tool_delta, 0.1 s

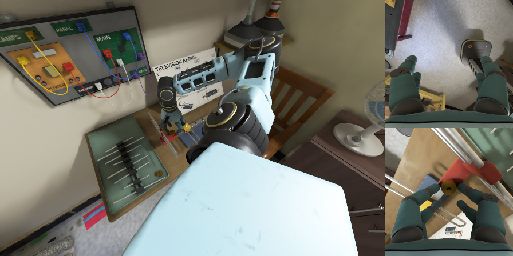R -88 510 394, 0 100 -1, -97 0 25, 32, tips 19 -24 131, 19 24 131, -19 24 131, -19 -24 131. L -409 304 -374, 0 100 0, 41 0 91, 112, tips 19 66 131, 19 -66 131, -19 -66 131, -19 66 131. Base. Head -66 52. Camera 1416, 0 79 62, 100 0 0

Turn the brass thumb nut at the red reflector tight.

R500500500500500500493t500506500i500494500m500494500r500506500 L500500500500500500500 B500500500
